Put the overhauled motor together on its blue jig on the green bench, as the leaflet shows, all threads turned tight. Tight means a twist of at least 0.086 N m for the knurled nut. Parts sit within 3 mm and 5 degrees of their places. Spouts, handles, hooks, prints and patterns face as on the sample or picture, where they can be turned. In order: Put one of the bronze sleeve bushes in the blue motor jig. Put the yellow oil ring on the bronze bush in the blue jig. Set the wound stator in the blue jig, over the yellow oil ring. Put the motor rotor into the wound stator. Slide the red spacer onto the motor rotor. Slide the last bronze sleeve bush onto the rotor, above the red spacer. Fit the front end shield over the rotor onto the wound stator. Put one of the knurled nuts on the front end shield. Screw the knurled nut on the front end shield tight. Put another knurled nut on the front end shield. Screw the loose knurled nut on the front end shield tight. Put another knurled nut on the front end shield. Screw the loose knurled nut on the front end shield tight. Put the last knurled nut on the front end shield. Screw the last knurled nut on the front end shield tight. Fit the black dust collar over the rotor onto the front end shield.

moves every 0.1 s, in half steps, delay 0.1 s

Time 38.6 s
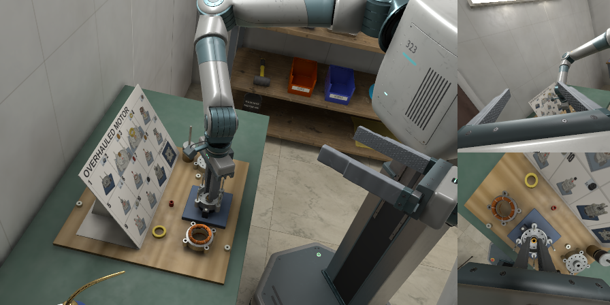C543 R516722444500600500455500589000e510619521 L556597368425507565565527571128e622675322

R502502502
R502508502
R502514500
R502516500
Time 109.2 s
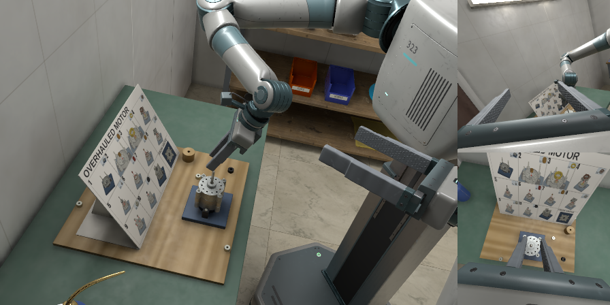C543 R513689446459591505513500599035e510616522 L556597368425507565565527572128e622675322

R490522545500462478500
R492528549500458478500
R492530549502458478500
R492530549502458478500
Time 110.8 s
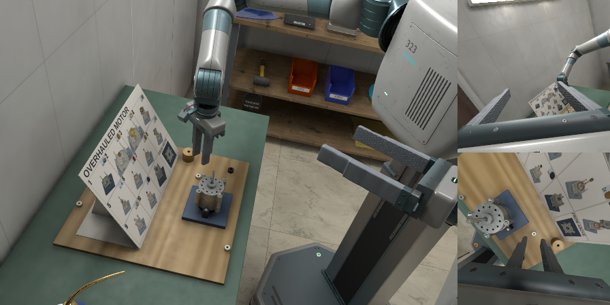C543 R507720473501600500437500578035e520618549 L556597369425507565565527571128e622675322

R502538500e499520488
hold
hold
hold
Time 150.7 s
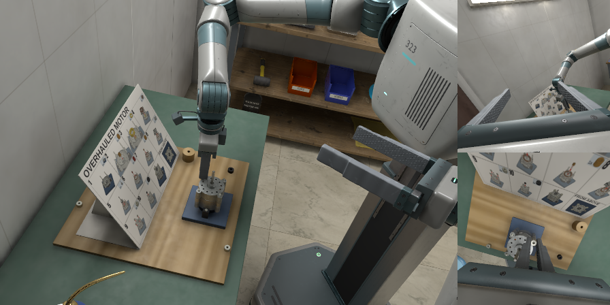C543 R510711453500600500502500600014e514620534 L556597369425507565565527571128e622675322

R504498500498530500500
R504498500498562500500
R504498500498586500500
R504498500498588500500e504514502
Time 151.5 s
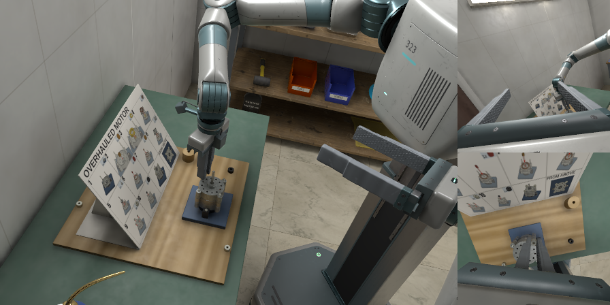C543 R510711453500600500555500584014e515623535 L556597369425507565565527571128e622675322

hold
R504498500498530500500
R504498500498560500500
R504498500498584500500
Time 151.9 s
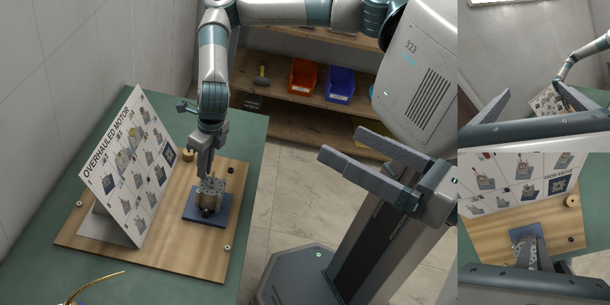C543 R510711453500600500562500578014e515624535 L556597369425507565565527571128e622675322

R504498500500586500500
R504498500500564500500
hold
hold
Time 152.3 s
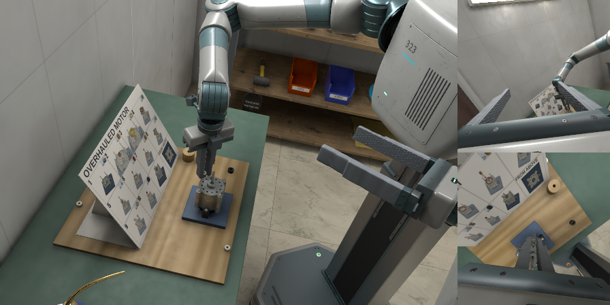C543 R510711453500600500590500544014e516627536 L556597369425507565565527571128e622675322

hold
hold
R502498500498452500510e494482497
R502498500500404500508
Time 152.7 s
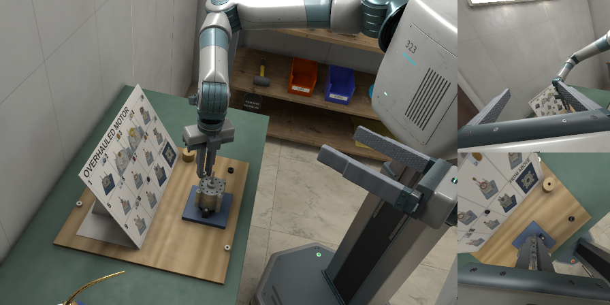C543 R510711453500600500591500542015e516627536 L556597369425507565565527571128e622675322

R502498500500368500500
R502498500500356500500
R502498500500354500500e489470493
R500498502500354500500
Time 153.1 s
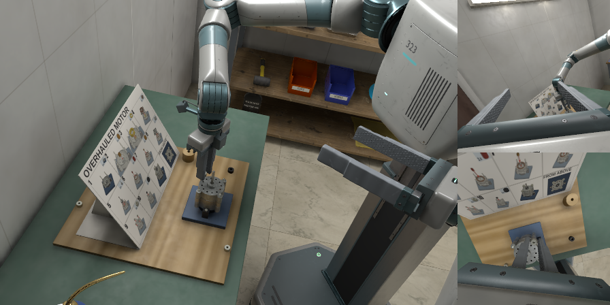C543 R510711452500600500538500592022e514622535 L556597369425507565565527571128e622675322

R502498502500356500500
R502498502500356500500
R502498500500354500500e491474491
R502498500500354500500
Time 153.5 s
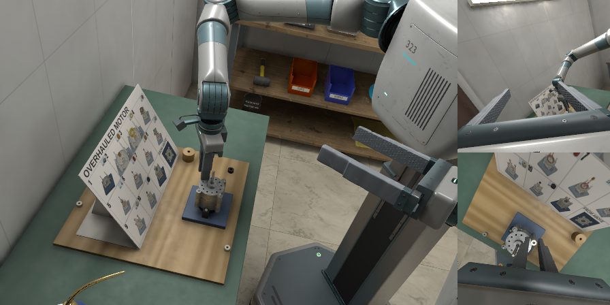C543 R510711453500600500456500590022e513618534 L556597369425507565565527571128e622675322

R502498500500354500500
R502498502500362500500e493476489
R502498502500402500500
R502498502500448500500
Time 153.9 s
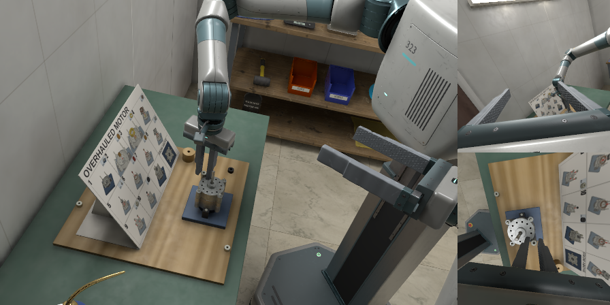C543 R510711453500600500404500528022e512613532 L556597369425507565565527571128e622675322

hold
hold
hold
hold
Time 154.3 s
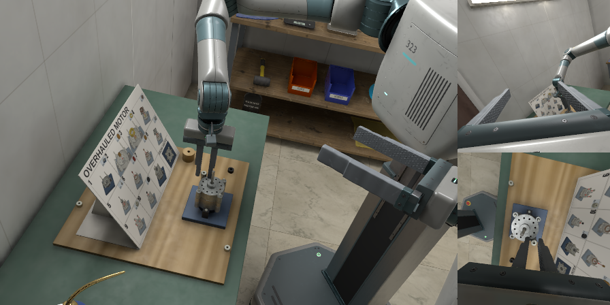C543 R510711453500600500401500514022e512613532 L556597369425507565565527571128e622675322

R502498500500548500487
R502498500500594500500
R502498502500630500500e504520504
R502498502500638500500
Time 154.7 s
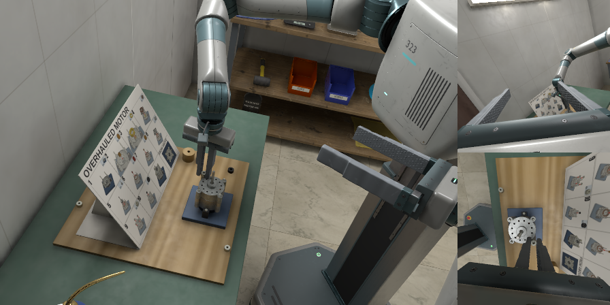C543 R510711453500600500415500553015e512615533 L556597369425507565565527571128e622675322

R502498502500606500500
R502498502500560500500
hold
hold
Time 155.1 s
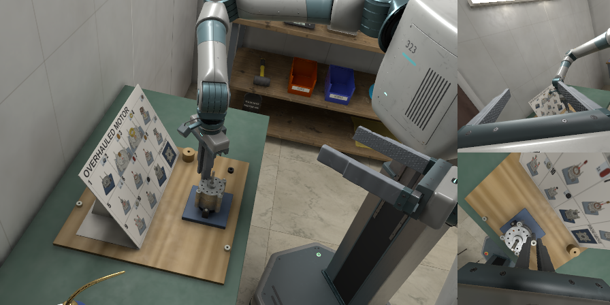C543 R510711453500600500448500585015e513617533 L556597369425507565565527571128e622675322

hold
R502498500498532500500
R502498500498562500500
R504498500500586500500
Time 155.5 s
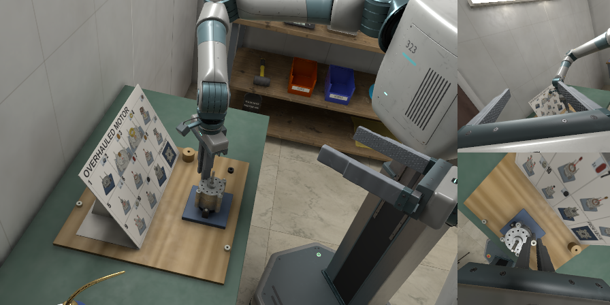C543 R510711453500600500462500592015e513618534 L556597369425507565565527571128e622675322

R504498500500588500500e502512498
R504498500500564500500
hold
hold
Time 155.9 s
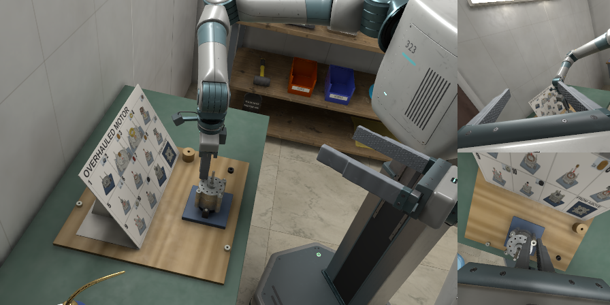C543 R510711453500600500501500600014e514620534 L556597369425507565565527571128e622675322

hold
hold
R502498500500530500500
R502498500500562500500
R502498500500586500500
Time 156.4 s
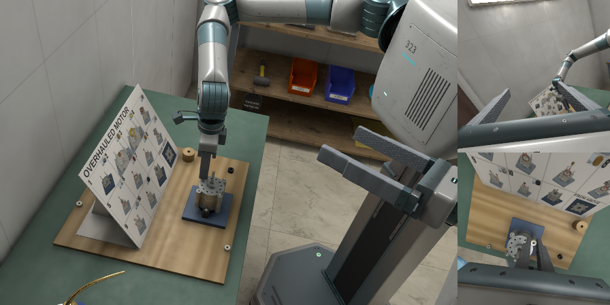C543 R510711453500600500511500599014e514621535 L556597369425507565565527571128e622675322

R502498500500586500500
R502498500500562500500
R502498500500534500500
hold
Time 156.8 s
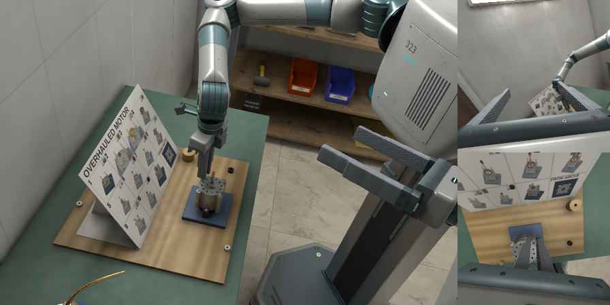C543 R510711453500600500552500585014e515624535 L556597369425507565565527571128e622675322

hold
hold
R502498500498530500500e500500498
R502498500498562500500
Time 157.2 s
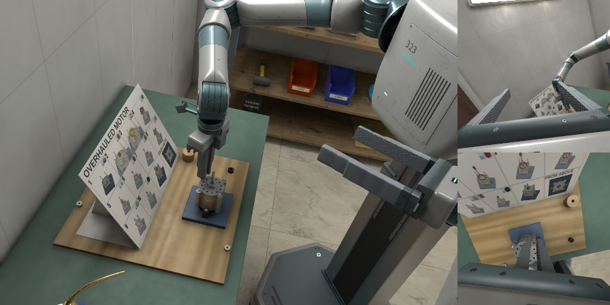C543 R510711453500600500555500583014e515624535 L556597369425507565565527571128e622675322

R502498500500586500500
R502498500500588500500
R502498500500564500500
hold
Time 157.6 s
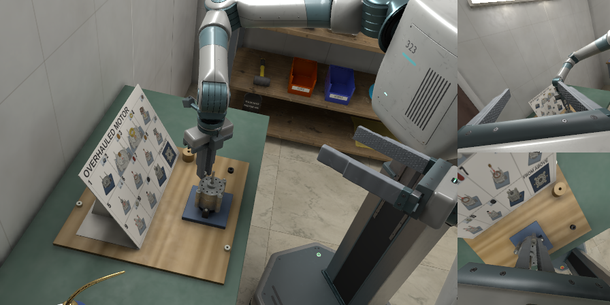C543 R510711453500600500586500551014e516626536 L556597369425507565565527571128e622675322

hold
hold
hold
R502498500500502500510
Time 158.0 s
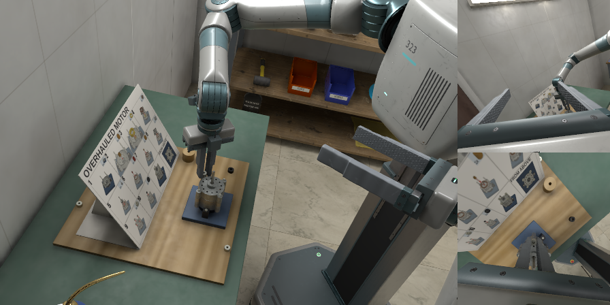C543 R510711453500600500590500543014e516627536 L556597369425507565565527571128e622675322

hold
hold
hold
R502496502
R502480502
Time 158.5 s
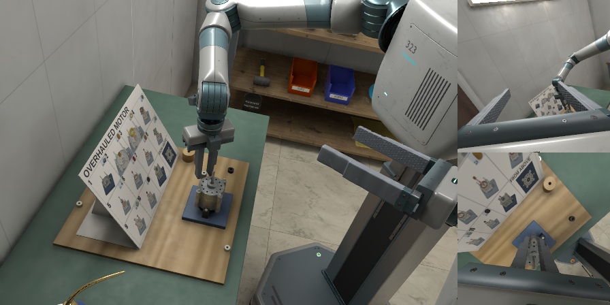C543 R510711452500600500591500542024e516627536 L556597369425507565565527571128e622675322

R502460502
R502430502
R504412498500496500500e488452501
R509414485500476502500e483448488
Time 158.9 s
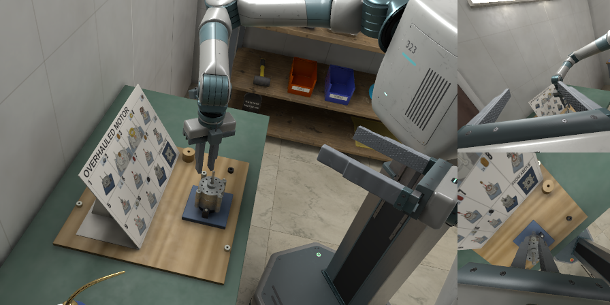C543 R510701453500600500591500542024e515622537 L556597369425507565565527571128e622675322

R517434468500450500500
R527464449500414500500
R532488433500390500500
R535502422500372500500
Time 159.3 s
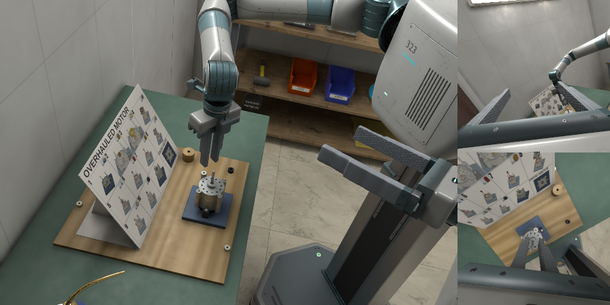C543 R514693445500600500566500575024e512617530 L556597369425507565565527571128e622675322

R539508418500366500500e478492410
R540510416500364500500
R540510416500362500500
R541510418500362500500
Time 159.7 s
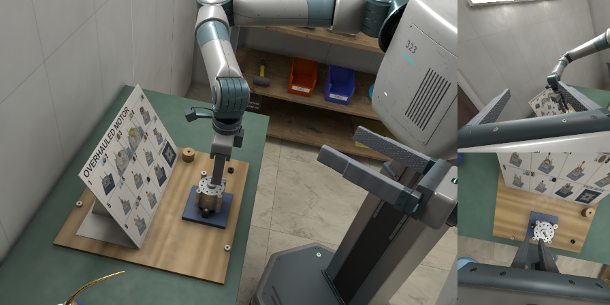C543 R520695431500600500492500600024e508616514 L556597368425507565565527571128e622675322

R539510418500362500500
R541510418498364500500e495490404
R539512420498366500500
R534526431498382500500
